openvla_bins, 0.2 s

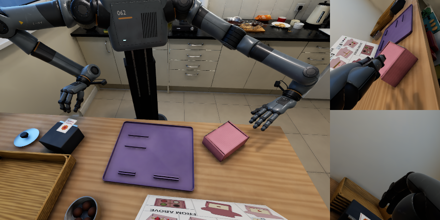R -430 -4 688, -19 98 6, -22 2 -97, 28, tips 17 25 124, 26 69 125, 6 69 125, -13 40 67. L 464 60 686, -7 86 51, 88 -19 43, 28, tips 58 -103 74, 33 -142 96, 6 -153 101, -22 -144 97. Camera 1481, -1 -69 -73

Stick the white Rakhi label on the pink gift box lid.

126 133 132 128 128 128 76 128 128 128 128 128 128 128 128 128 128 128 128 128 128 128 128 128 128 74 128 128 128 128 128 128 128 128 128 128 128 128
